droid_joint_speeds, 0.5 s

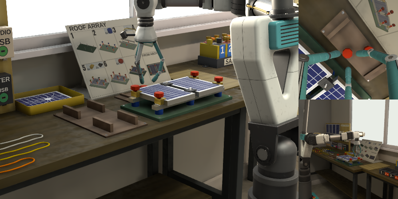R joints 105 30 -98 65 -82 89 -75, 680 -136 56, 0 0 -100, 34 -94 0, 43, tips 0 -28 200, 24 14 199, -24 14 200. Torso joints 256. Base. Camera -685 1087 525, 71 -64 -29, -67 -74 0

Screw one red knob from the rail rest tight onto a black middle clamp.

[-0.08, 0.01, -0.02, 0.02, -0.04, -0.08, 0.00, 0.75, 0.000, 0.000, 0.000, 0.000, 0.000, 0.000, 0.000, 0.000, 0.000, 0.000, 0.000, 0.000, 0.000]
